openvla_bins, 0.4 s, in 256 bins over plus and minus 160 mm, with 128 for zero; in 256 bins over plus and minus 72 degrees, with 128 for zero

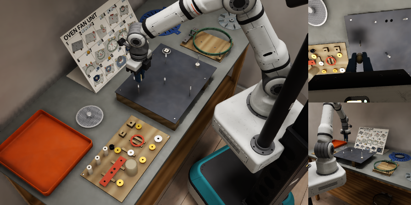R -58 -102 1335, 0 62 79, 55 -66 52, 14. Base. Camera 1170, 0 -61 -79

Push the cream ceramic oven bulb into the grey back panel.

157 70 162 128 128 128 1 128 128 128
